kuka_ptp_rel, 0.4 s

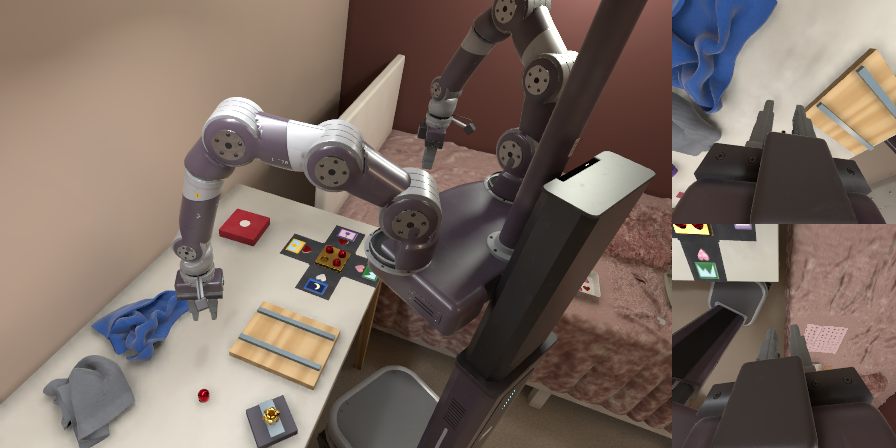R joints 10 3 39 112 0 26 -52, 345 -237 1036, 0 0 -100, 66 -75 0, 20. L joints 46 60 10 95 1 15 -79, 338 480 860, 0 -1 -100, -51 -86 0, 30. Torso joints 812. Base. Camera -305 694 1676, 57 -52 -63, -62 -78 9

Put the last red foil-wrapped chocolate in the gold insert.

R: PTP_REL {A1 -0.04, A2 -0.05, A3 0.00, A4 0.05, A5 -0.02, A6 -0.02, A7 0.06}
L: PTP_REL {A1 0.54, A2 0.36, A3 -0.26, A4 -0.83, A5 -0.07, A6 0.73, A7 -0.22}
